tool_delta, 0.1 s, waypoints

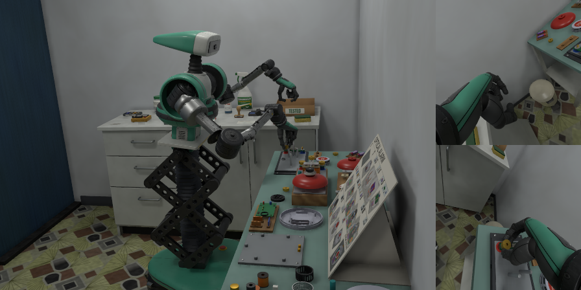R 277 599 2006, 0 100 1, 68 0 73, 19, tips 14 31 124, 23 65 125, 6 65 125, -10 43 56, -22 42 51. L 339 456 2307, 0 100 0, -95 0 32, 12, tips 18 -28 106, 18 -66 108, 6 -43 74, -10 -40 66, -22 -39 59. Base. Camera 648, -2 28 96, 100 7 0

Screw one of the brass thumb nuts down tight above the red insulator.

R499500500501500433505t500498500i500502500m500502500r500500500l500500500 L499500500500500500501i500500499m500500500r500499500l500500499 B500500500
